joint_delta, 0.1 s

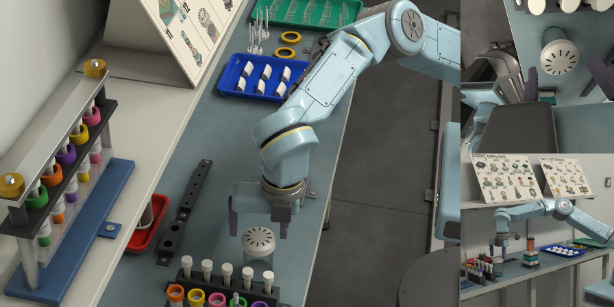R joints -33 54 46 59 -65 95 -57, 456 512 108, 0 0 -100, 98 17 0, 70. Torso joints 400. Camera 310 1399 1001, 19 -75 -63, -97 -25 0

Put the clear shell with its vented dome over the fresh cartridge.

R507510500520504469520500
